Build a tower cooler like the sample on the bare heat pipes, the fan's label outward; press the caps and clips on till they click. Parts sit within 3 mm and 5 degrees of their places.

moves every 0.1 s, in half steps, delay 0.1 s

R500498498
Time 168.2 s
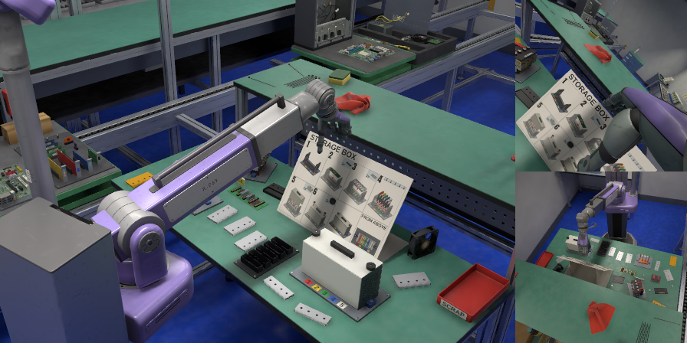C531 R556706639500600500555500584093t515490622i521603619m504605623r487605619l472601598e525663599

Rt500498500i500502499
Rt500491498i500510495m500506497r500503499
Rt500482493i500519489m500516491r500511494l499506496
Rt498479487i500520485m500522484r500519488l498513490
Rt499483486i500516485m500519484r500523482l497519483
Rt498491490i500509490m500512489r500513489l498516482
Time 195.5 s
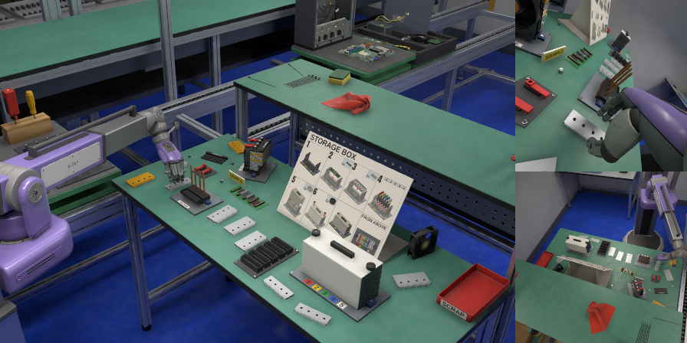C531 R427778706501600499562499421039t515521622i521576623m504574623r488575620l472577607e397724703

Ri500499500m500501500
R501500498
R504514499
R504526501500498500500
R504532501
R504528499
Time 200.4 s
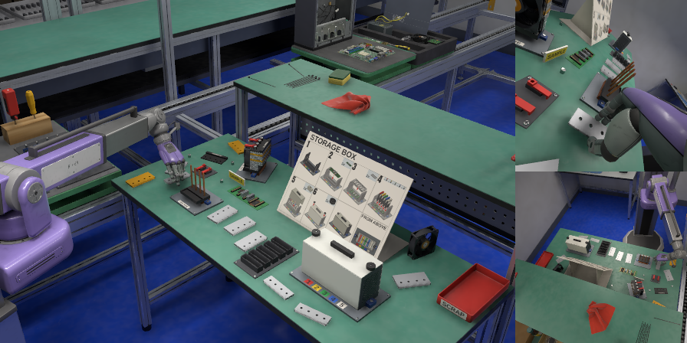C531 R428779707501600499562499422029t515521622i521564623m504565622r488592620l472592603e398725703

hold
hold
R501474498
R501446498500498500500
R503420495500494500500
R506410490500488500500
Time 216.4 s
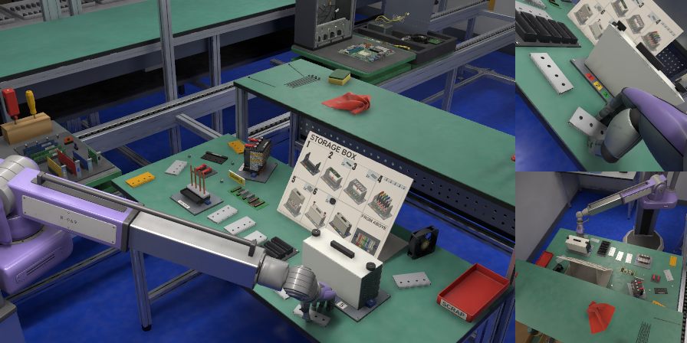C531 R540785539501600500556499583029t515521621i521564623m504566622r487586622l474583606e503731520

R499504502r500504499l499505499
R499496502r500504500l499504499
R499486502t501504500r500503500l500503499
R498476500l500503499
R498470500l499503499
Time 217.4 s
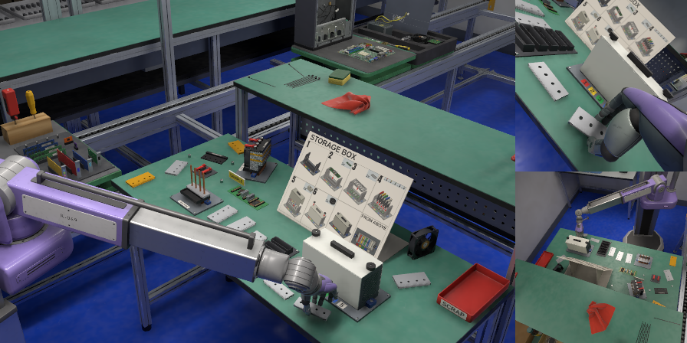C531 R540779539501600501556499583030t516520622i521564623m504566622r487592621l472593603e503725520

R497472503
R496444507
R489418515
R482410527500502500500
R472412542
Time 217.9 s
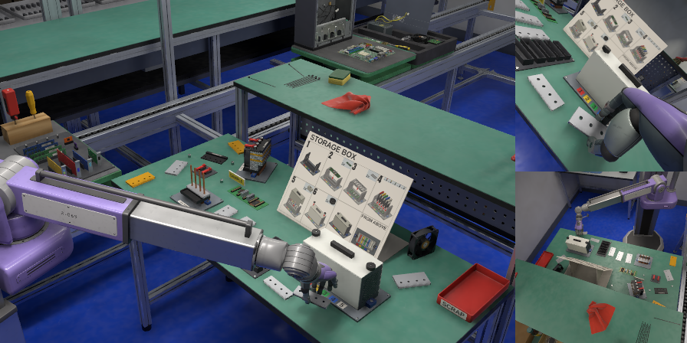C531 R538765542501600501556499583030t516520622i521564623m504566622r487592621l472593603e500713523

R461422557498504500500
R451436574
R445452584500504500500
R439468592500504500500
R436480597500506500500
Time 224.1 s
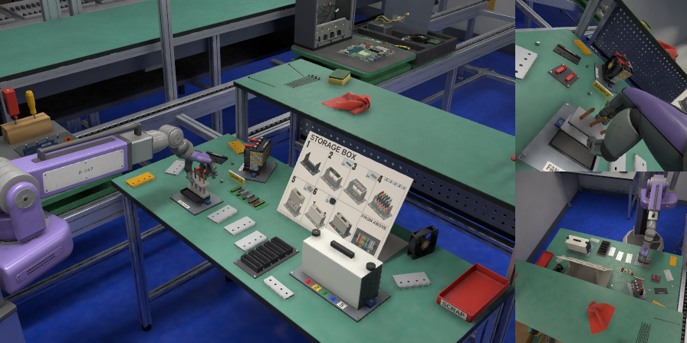C531 R450768684500600496576502565029t516521622i521564623m504566622r487592621l472593603e414713646

R500530498
R500520498
R500508498
R500502498
hold
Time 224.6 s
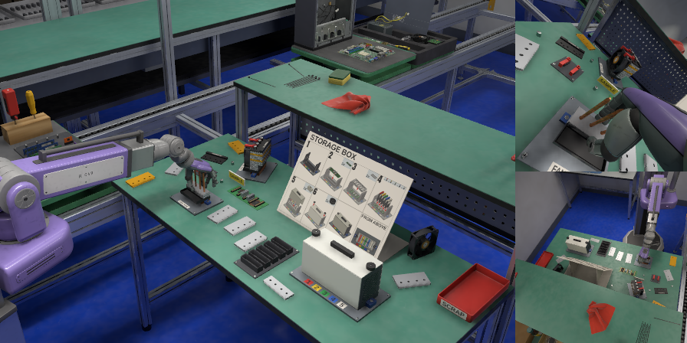C531 R449775684500600496576502565029t516521622i521564623m504566622r487592621l472593603e414719646

hold
Rt500502500i500498500
Rt500499500i500499500
Ri500501500m500501500r500501500
Rt500499500l500501500
Rt500499500i500501500m500502500r500502500l500502499
R500498498t500499500i500502500m500502500r500502500
Rt500498500i500503500m500503500r500502500l500502499
Ri500504500m500505500r500503500l500501500
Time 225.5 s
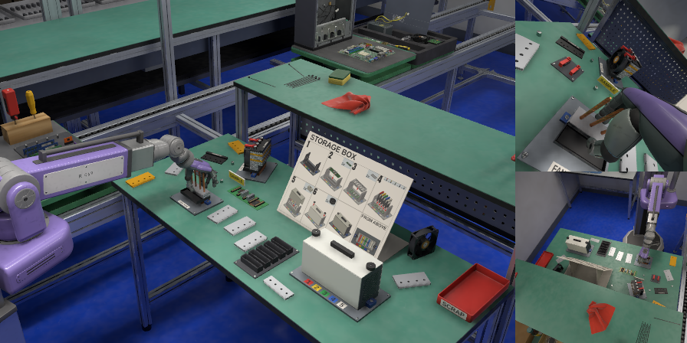C531 R449775684500600496576502565035t515518622i521567623m504569622r487595621l472595602e414719646

Rt500499500i500507500m500505501r500503499l500499500
Rt500501500i500506500l500498501
R499498496t500502500l500498501
R497496495t500503500m500501500r500499499l500498501
R497480495l500498501
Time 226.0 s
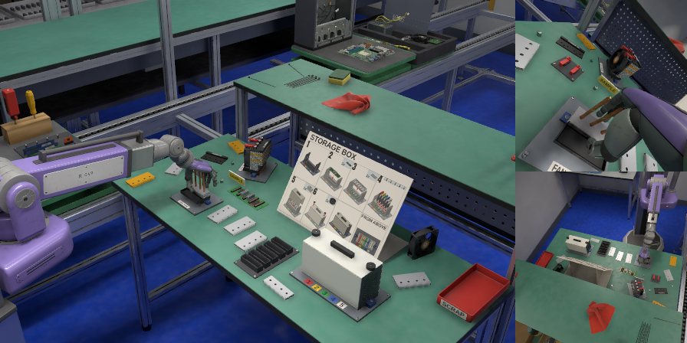C531 R449775684500600496576502565040t515519622i521574623m504574623r487597620l472593603e414719646

R497458497m500501500r500498500l500498501
R500434498r500498500l500498501
R500416500r500497500l500498501
R503406495l500498501
R506402490r500498500l500498501
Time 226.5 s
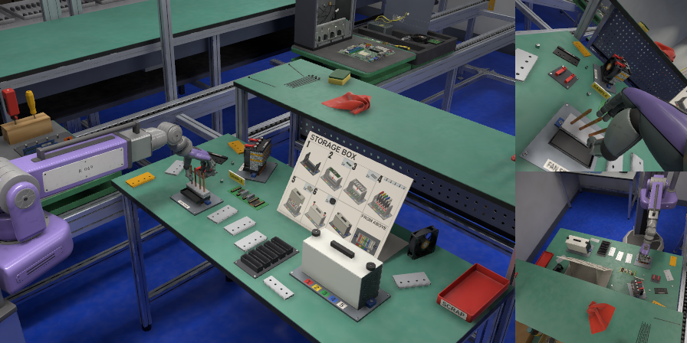C531 R449761683500600496576502565039t516520622i521574623m504575623r487594619l472590604e413710645

R519418468r500498500l500498501
R535446442r500497500l500497501
R549478417r500497500
R554506406502500500500r500497500l500497501
R557522401r500497500
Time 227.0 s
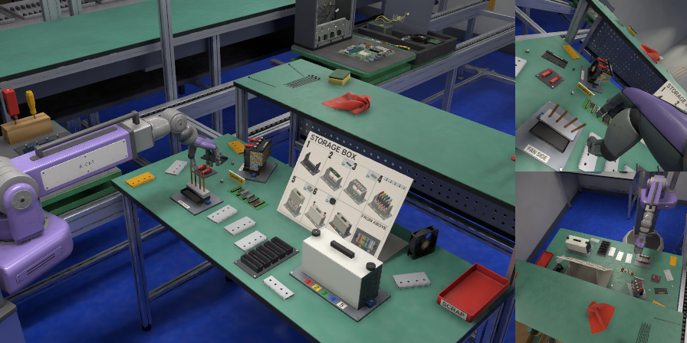C531 R458747668500600497576502565039t516521622i521574623m504575623r487590619l472586605e420697632

R559528400r500497500l500498501
R560528402r500497500l500498501
R558528403500502500500r500497500l500497501
R557528401r500497500
R557528401r500497500l500497501
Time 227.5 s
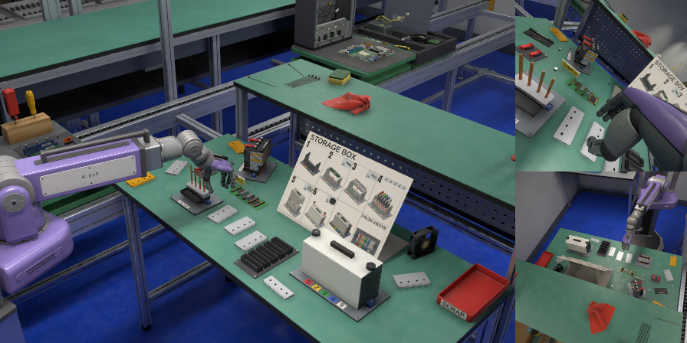C531 R471754646500600498576501565039t516521622i521574623m504575623r487585619l472582606e429702616

R558526403500500498500r500497500
R558526405r500497500l500497500
R558528403r500497500l500497500
R556528403502502500500r500497500
R556526403r500497500
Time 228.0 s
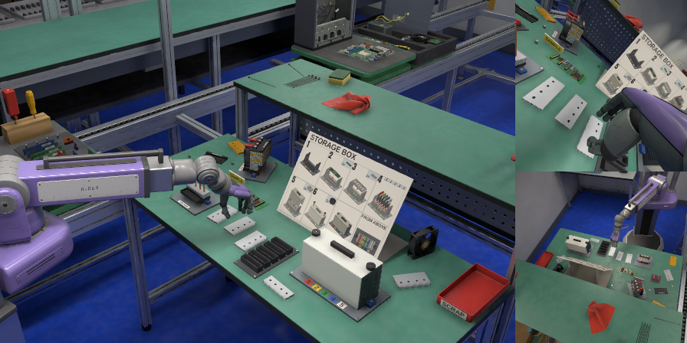C531 R485761621500600499576501565039t516521622i521574623m504575623r487581619l472577607e441708596

R556528403
R558528403r500497500
R558528403r500497500
R556526403r500497500
R556526403
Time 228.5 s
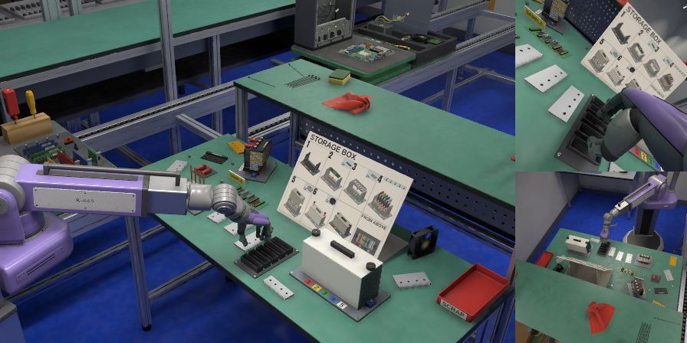C531 R501769593500600500577500564039t515521622i521574623m504575623r487576619l472577607e457716571

R556526403502500500500
R557526407
R552526412
R543520427
R533514442500502498500
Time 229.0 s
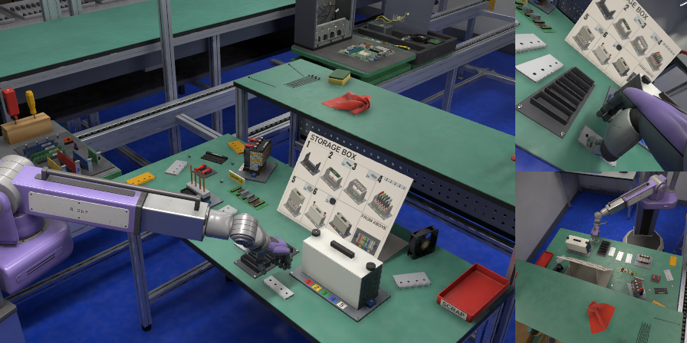C531 R513776572500600501576499564039t515521622i521574623m504575623r487575619l472577607e468721555

R523510461
R513506478
hold
hold
R498498500
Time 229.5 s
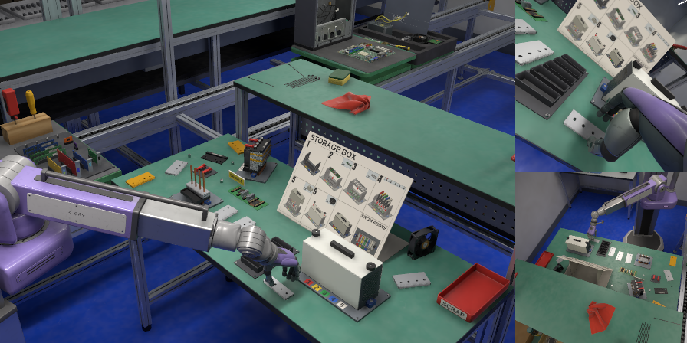C531 R517778565501600501577498564039t515521622i521574623m504575623r487575619l472577607e473723547

hold
hold
hold
R499498502
R497498503
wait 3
R499514502
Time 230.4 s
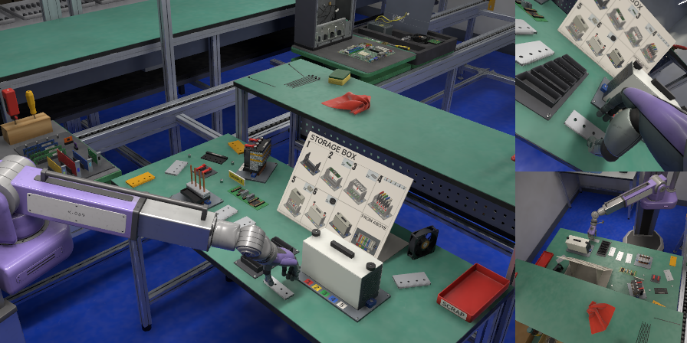C531 R517778565501600501577498564039t515521622i521574623m504575623r487575619l472577607e473723547

R499530504
R499536504498500500500
R497530503
R497522503
R499518502
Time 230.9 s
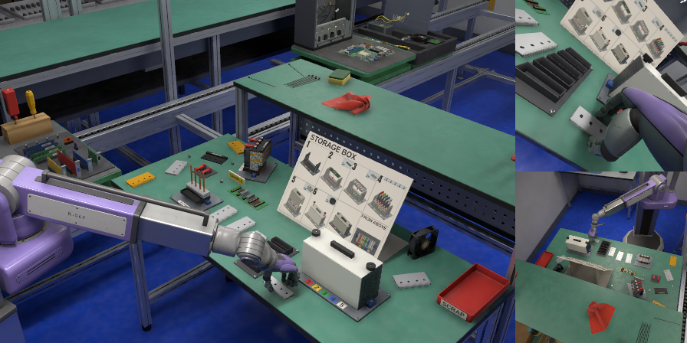C531 R516785566501600500577499564039t515521622i521574623m504575623r487575619l472577607e473729548

R500510500
hold
hold
Ri500497500m500498500r500498500l500494501
Rt499504501i500494500m500495500r500495500
Rt499504500r500495500
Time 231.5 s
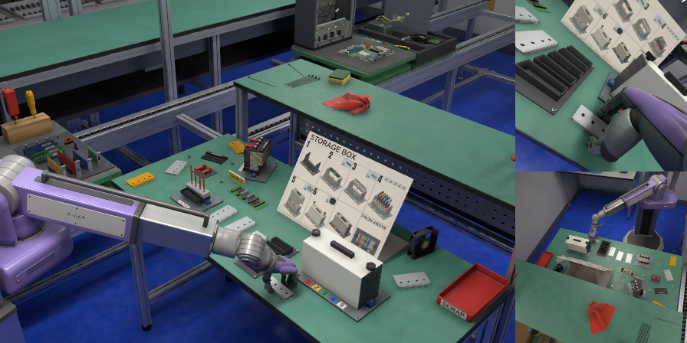C531 R516785566500600500577500564037t516521622i521571623m504574623r487573619l472572608e473730548

Rm500494500r500496500
R500510502t499504500
hold
Rt499505500
Rt500503499i500498499
Rt500508498i500496499m500496499
Rt501513497i500494499m500495499
Rt501514497i500493499m500495499r500493500l500493500
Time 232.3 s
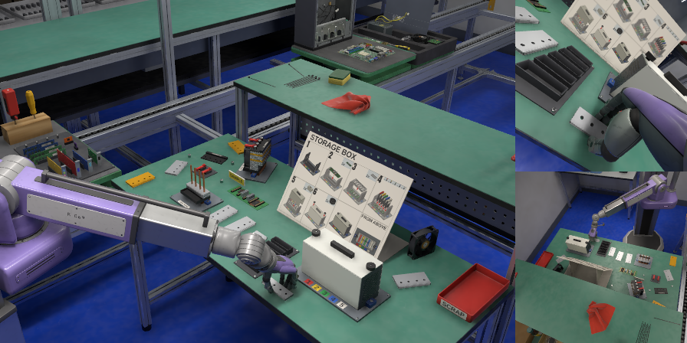C531 R516785566501600500577500564032t515521622i521567623m504569623r487569619l472571608e473730548

hold
hold
Ri499493499r500497499
hold
hold
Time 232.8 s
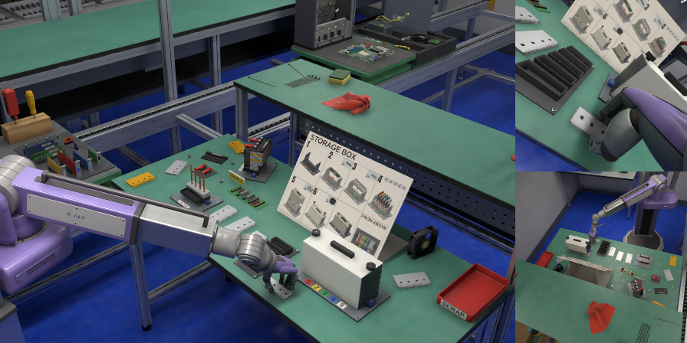C531 R516785566501600500577499564028t515523621i521565623m504567623r487566620l472564608e473730548

Rt500507498r501504500l500505500
Rr501506501
R500508500t500507499l500505500
Rm500499500r501506501l500505500
Ri500494499r500506501l500505500
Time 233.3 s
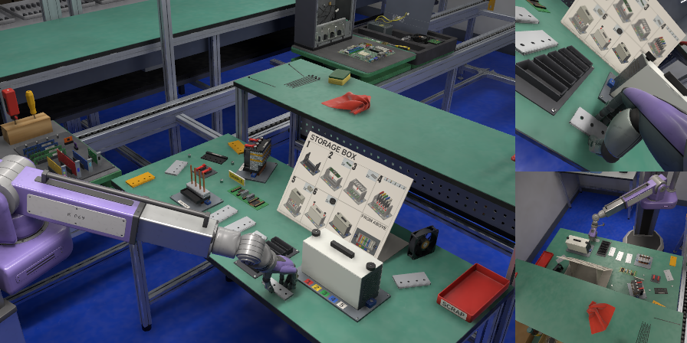C531 R517786566501600500577499564028t515522621i521565623m504567623r488571621l472570608e473730548

Rt500505500r500506501l500505500
Rt500505499r499506500l501505499
Rr499506500
hold
hold
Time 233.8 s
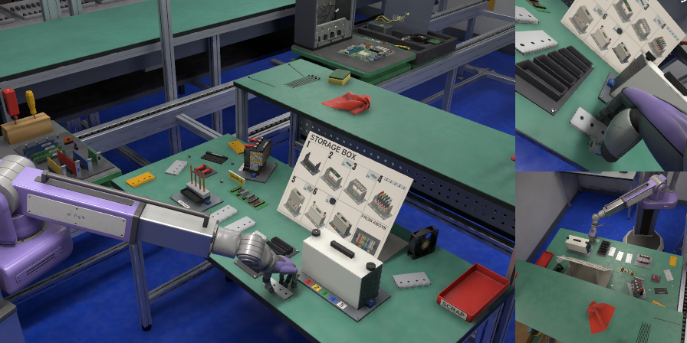C531 R517786566501600500577499564029t515522621i521565623m504567623r487582621l473577607e473730548

R500500500
R500492500
R500482500r500505500l501504499
R498472500
R498470500r500505500l501504499
R498470500r500504499l500503499
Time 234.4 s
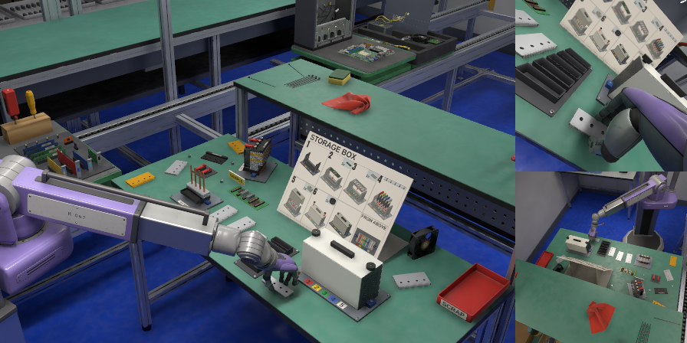C531 R517782566501600500577499564029t515522621i521564623m504567623r487586621l474581606e473726548

R498480500l500503499
Ri500495499r500503499l500503499
hold
hold
R491480515
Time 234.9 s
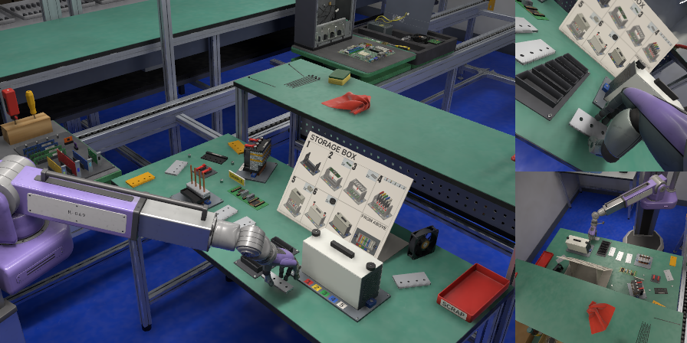C531 R516779566501600500577499564029t515521621i521564623m504567623r487591620l474585605e472724548

R481460532
R468452554
R458458569
R449464583502502500500
R445466590
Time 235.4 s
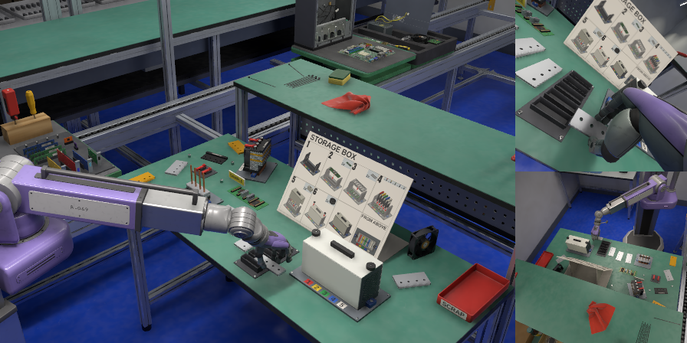C531 R509769580501600500577499563029t515521621i521564623m504567623r487591620l474585605e464716560

R442470595
R440474598
R441476600
R440474598
R440474598502500501500
